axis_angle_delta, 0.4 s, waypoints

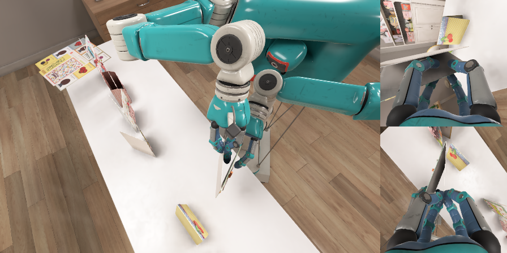R 502 -187 287, 43 3 -90, -57 -77 -30, 0, tips 0 -5 123, 7 0 123, 0 6 123, -6 0 123. L 495 -155 193, 83 -26 -49, -54 -58 -62, 24, tips 0 19 123, 19 0 123, 0 -19 123, -19 0 123. Camera 678 -204 683, -47 -15 -87, -20 98 -6

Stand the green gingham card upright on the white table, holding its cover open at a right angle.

right position: 0.0 0.0 0.0; thumb: 0.0 1.9 -1.4; index: -2.1 -0.1 -1.4; middle: 0.0 -2.1 -1.5; ring: 2.3 0.0 -1.7
left position: 0.0 0.0 0.0; gripper: 0.9; thumb: 0.0 -1.0 0.0; index: -0.9 0.0 0.0; middle: 0.0 0.7 0.0; ring: 0.7 0.0 0.0
